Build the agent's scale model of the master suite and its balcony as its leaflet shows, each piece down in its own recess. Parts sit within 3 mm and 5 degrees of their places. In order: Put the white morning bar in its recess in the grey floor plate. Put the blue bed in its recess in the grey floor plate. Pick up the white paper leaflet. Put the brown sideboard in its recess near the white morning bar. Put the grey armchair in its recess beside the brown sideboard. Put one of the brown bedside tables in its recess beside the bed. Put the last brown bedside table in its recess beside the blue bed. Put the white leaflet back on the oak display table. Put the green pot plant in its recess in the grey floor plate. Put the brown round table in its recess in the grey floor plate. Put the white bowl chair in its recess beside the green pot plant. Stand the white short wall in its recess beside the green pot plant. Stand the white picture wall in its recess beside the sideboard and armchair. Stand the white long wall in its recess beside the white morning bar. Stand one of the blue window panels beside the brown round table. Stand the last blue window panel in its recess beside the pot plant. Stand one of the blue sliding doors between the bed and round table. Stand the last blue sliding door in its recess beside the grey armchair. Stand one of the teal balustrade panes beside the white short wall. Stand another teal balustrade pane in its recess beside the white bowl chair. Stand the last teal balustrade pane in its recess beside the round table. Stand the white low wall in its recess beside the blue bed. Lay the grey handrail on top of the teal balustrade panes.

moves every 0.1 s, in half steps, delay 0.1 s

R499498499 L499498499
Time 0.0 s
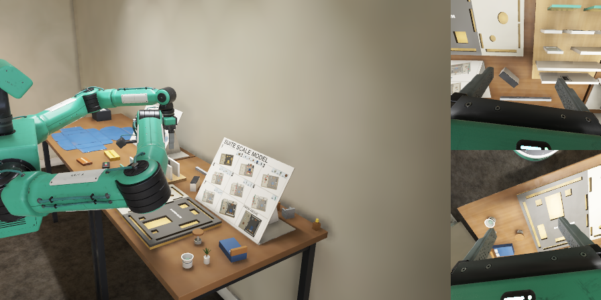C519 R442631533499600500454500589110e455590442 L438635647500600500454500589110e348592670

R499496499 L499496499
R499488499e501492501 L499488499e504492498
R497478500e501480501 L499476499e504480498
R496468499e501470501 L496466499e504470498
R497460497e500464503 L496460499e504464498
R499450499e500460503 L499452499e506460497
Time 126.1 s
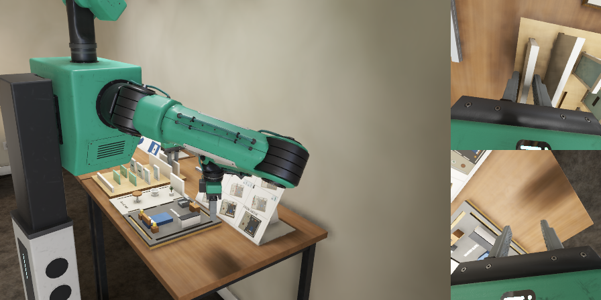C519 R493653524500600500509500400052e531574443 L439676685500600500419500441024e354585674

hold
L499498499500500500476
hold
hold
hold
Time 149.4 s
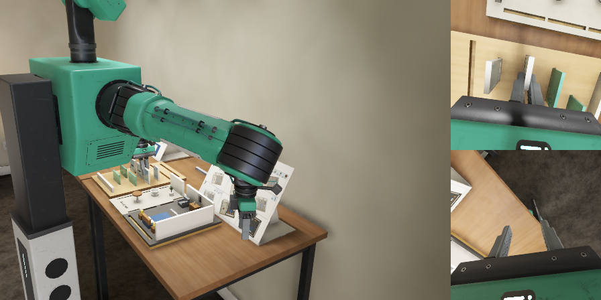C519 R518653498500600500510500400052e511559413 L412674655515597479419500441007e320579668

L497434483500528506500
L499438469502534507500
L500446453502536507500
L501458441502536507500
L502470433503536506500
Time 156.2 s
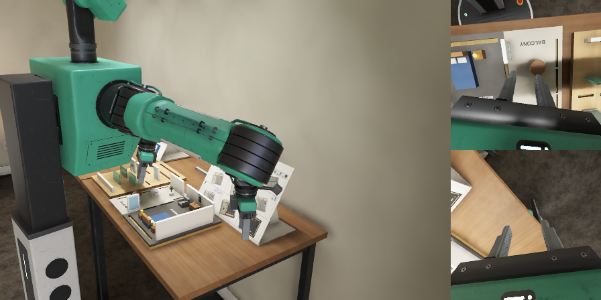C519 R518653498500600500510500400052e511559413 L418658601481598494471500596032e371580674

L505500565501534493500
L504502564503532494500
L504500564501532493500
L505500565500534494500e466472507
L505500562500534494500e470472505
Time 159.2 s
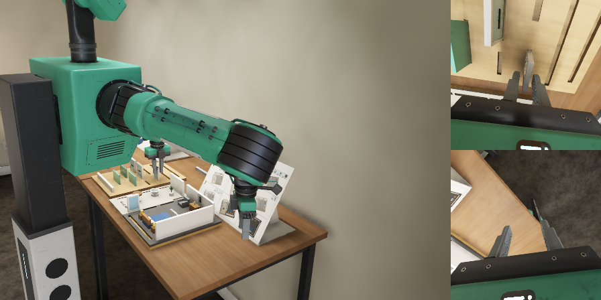C519 R518653498500600500510500400052e511559413 L425677660500600501581500559022e347572676

hold
hold
L497498500501500499478
hold
hold
hold
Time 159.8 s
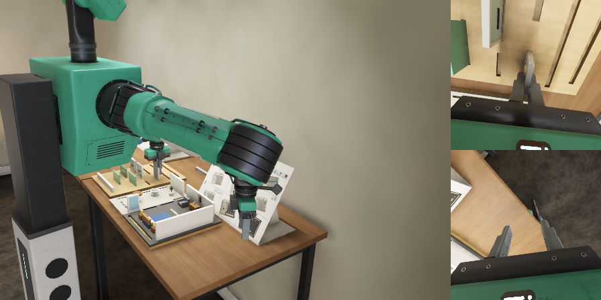C519 R518653498500600500510500400052e511559413 L425677660500600501581499559007e347572676

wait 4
L501498499
hold
hold
hold
L499474499
L499450499500502500500
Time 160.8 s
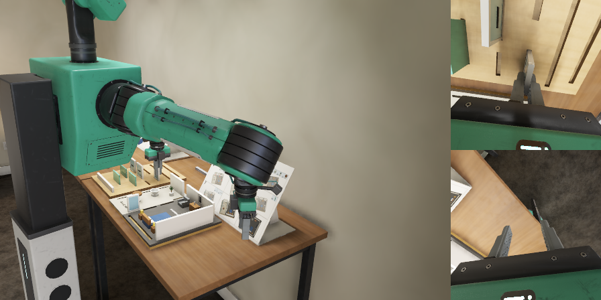C519 R518653498500600500510500400052e511559413 L425675660500600501581499559007e347571676

L501440490500516503500e500470503
L505440480500528506500e513470504
L513446466502534507500e526474505
L518452454502536507500e537480504
L522458447502536507500e545482504
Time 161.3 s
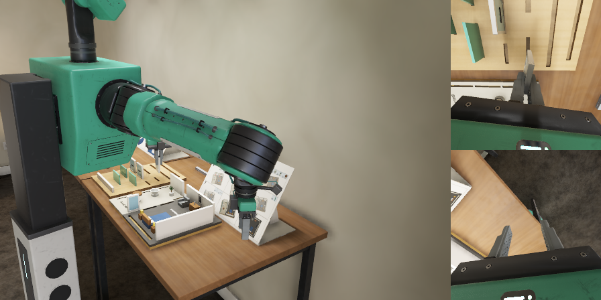C519 R518653498500600500510500400052e511559413 L428660653496600503593502537007e350563677

L525464444500534506500e552484502
L526470442502534504500
L525474441503536506500
L525474441503536506500
L527474441504536504500
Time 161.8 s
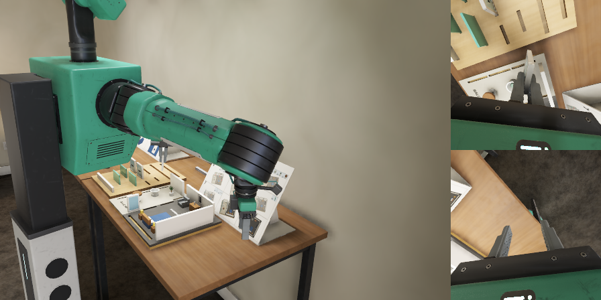C519 R518653498500600500510500400052e511558413 L436651637492599507600507504007e366560677

L527474441504534504500
L526476440504534504500e575484487
L525478441504534504500e577480481
L526480442504534504500e577484479
L527486441504536504500e574496476
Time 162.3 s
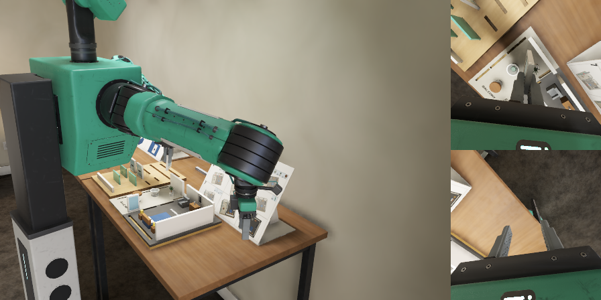C519 R518653498500600500510500400052e511558413 L444645621492599515595512471007e387556673

L527500441506536503500e579504470
L525520447506536503500
L522538455504534501500
L513558468506534500500
L508560483506536500500
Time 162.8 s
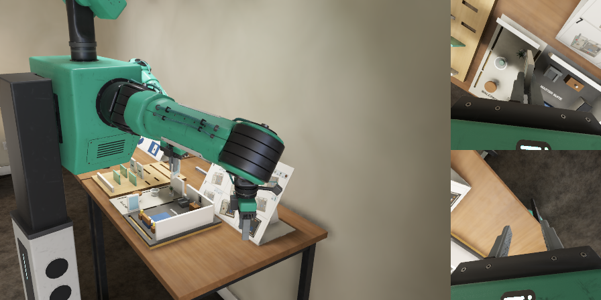C519 R518653498500600500510500400052e512558414 L451651608495597522582517445007e403559666

L503556494506536500500
L500550500504532498500
L500542500504524498500
L499534499503516500500
L497518500
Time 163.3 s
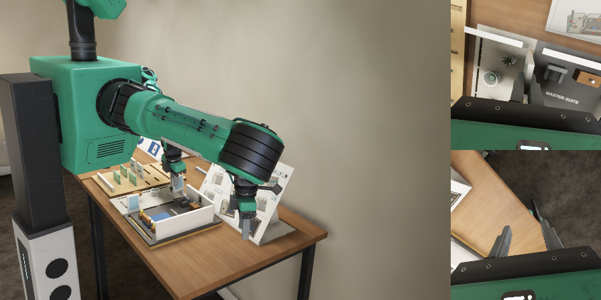C519 R518653498500600500510500400052e512558414 L452666606502596527562521424007e410567661

L497504500
hold
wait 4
L496498502
hold
hold
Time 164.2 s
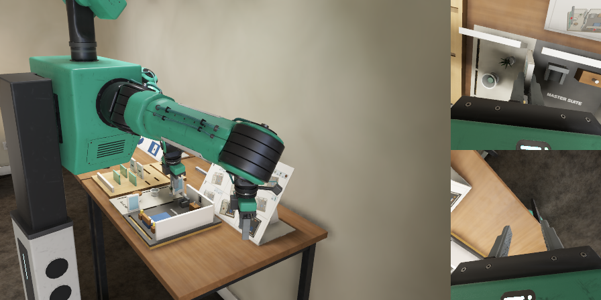C519 R518653498500600500510500400052e512558414 L452667606502596527561520424007e410568661

hold
L497514503503502497500
L496526504
L494524503501500496500
L497516500500500497500
L497512500
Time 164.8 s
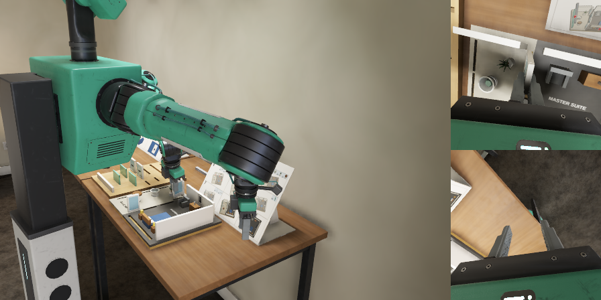C519 R518653498500600500510500400052e512558414 L452672607504596529561520424007e410571661

L497510500e508504494
L499506499
L498502496
L498498496
L497500494499500499500
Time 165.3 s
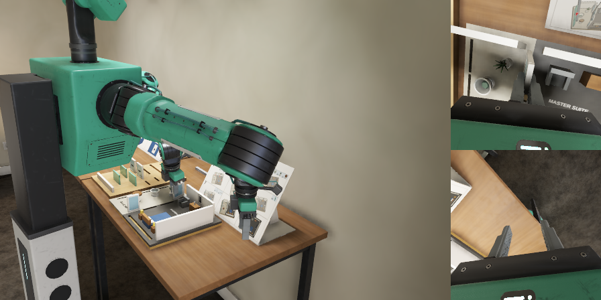C519 R518653498500600500510500400052e511559413 L452674607504596529561521424007e411572660

L493500496490502493500
L489502500478506488500
L490502505470506491500
L495502509466506499500
L500506508472504510500
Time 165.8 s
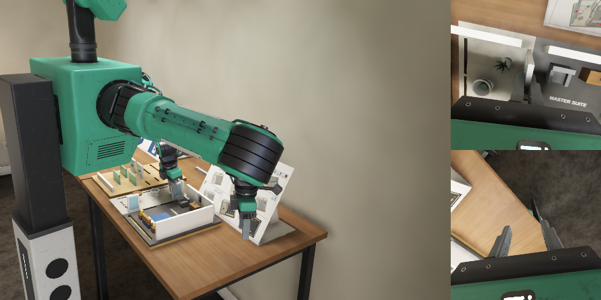C519 R518653498500600500510500400052e511559413 L451674608510599513559505420007e399571667

L505508507482500516500
L506504503492500512500
L501502501497500503500
hold
hold
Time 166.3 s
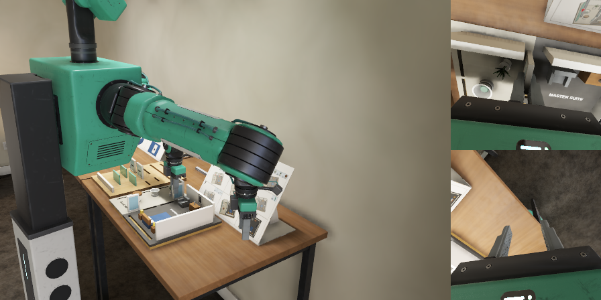C519 R518653498500600500510500400052e511559413 L452675609501600501558500419007e399570667

L500502500500500497510
hold
hold
hold
L496472502
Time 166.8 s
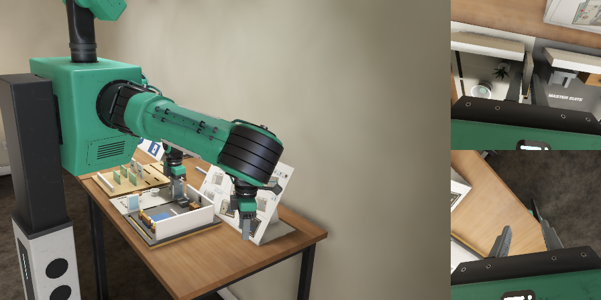C519 R518653498500600500510500400052e511559413 L452676609502600501558500419017e399570667

L497428500
L492414509500490500500e483438512
L478434521500476500500e465452517
L467460535500466500515e448476520
L458478546499462501500e437492521
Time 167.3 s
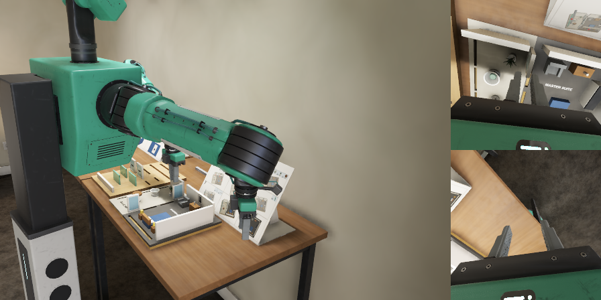C519 R518653498500600500510500400052e511559413 L449660612502600501568499426017e390559672

L455490548499462501500e431498521
L457492550500464500500e436494517
L455498548501464501500
L455498548500464500500
L457500550500462500500
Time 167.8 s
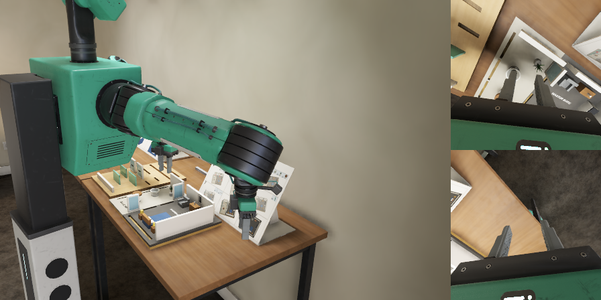C519 R518653498500600500510500400052e511559413 L437658626501600501589499455032e370558676

L457500550500462500500
L455500548500464500500
L455500548500464500500
L457500550500464500500
L457500550500464500500e440496497
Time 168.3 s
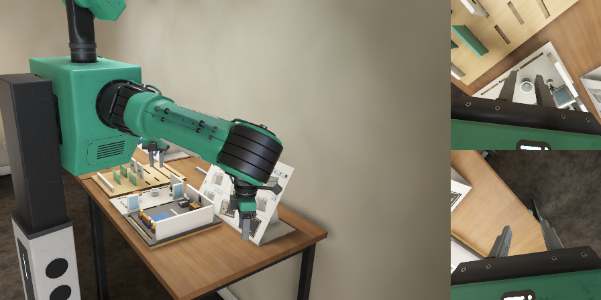C519 R518653498500600500510500400052e511559413 L426658640501600501599499489032e350558677

L455502548501462501500
L455502548500462500500
L458502548500464500500e433518487
L458504548500464500500e437522485
L457510547500464500500e447510487
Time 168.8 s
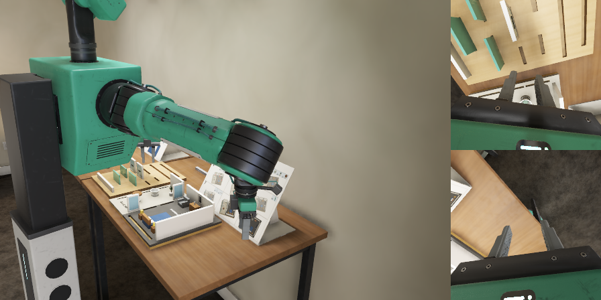C519 R518653498500600500510500400052e511558413 L414659654501600501597499525032e332560674

L461514545500464500500
L470518535500462500500
L480524522500462500500
L488520510501472501500
L494510503501488501500
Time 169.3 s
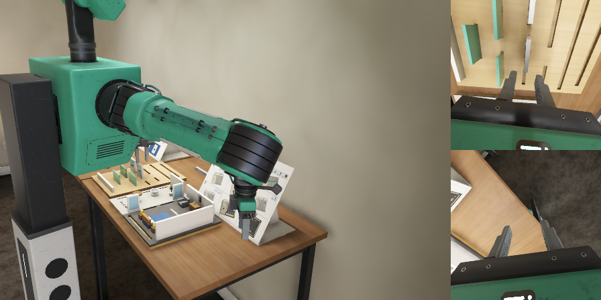C519 R518653498500600500510500400052e511559413 L406664663500600501582499557032e325562672

L497502500500498500500
hold
hold
L499514501
L499530501
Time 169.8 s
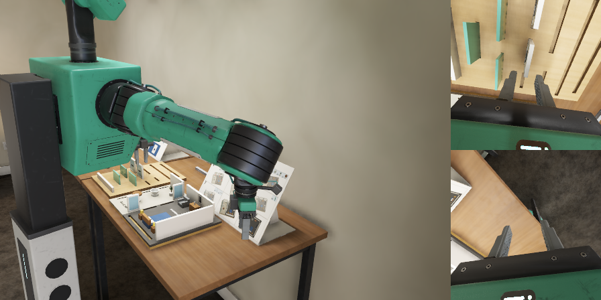C519 R518653498500600500510500400052e511559413 L405665664500600501581499559032e325563672

L499540501
L497544500501500499490
L499536499
L499524499
L499512499500500500500
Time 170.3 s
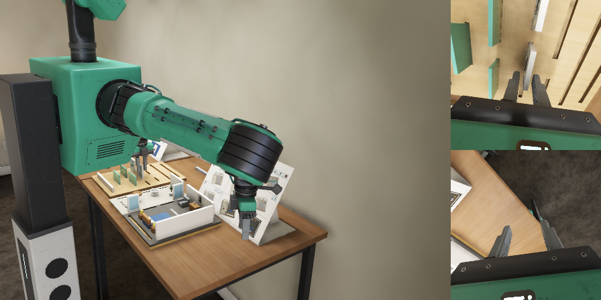C519 R518653498500600500510500400052e511559413 L405676664501600502581499559022e329567673

hold
L499498499
L499498499500500500478
hold
hold
